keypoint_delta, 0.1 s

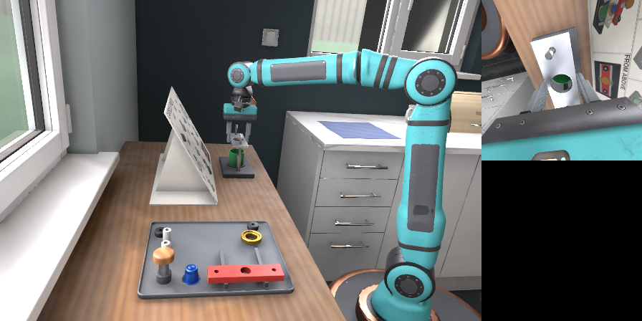R 17 357 1176, 0 100 0, -99 0 -14, 53. Camera 473, 3 35 94, 100 -8 0

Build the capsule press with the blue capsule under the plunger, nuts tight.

R500526500491499498510499500
